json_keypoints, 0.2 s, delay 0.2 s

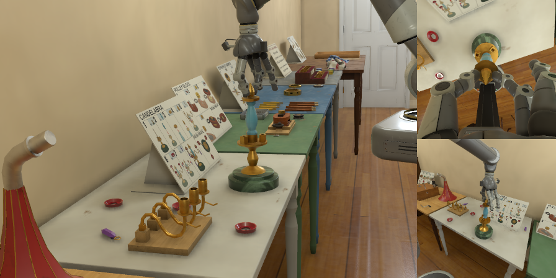R 611 0 1123, 0 0 -100, -7 -100 0, 22, tips 0 -25 176, 30 94 176, 0 20 178, -30 96 176. Base. Camera -290 1431 1374, 59 -78 -24, -80 -59 -5
{"arm": {"points": [610.6, -0.2, 1243.4, 611.9, 21.1, 1123.5, 609.1, -20.7, 1123.4], "thumb": [0.0, -24.9, 175.5], "index": [30.3, 94.3, 176.4], "middle": [0.0, 20.2, 177.7], "ring": [-30.3, 96.0, 176.1]}, "base": [0.0, 0.0, 0.000]}

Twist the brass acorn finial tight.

{"arm": {"points": [609.0, 0.8, 1244.0, 619.9, 8.4, 1124.0, 598.5, -8.0, 1124.1], "thumb": [0.0, -13.4, 171.9], "index": [30.3, 94.3, 176.3], "middle": [0.0, 3.4, 171.4], "ring": [-30.3, 95.6, 176.2]}}
